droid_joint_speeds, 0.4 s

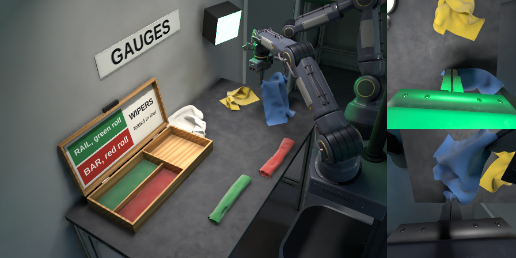R joints 14 20 14 100 -29 63 -82, 448 -275 185, 0 0 -100, 99 10 0, 2. L joints -44 68 -10 43 -6 82 25, 525 -159 186, 0 0 -100, -27 -96 0, 2. Torso joints 492. Base. Camera -94 1193 1068, 48 -63 -62, -82 -56 -7

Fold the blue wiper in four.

[-0.24, -0.14, 0.18, -0.05, 0.06, 0.32, -0.06, 0.99, 0.11, -0.29, 0.09, 0.08, -0.12, 0.18, -0.71, 0.99, 0.000, 0.000, 0.000, 0.000]
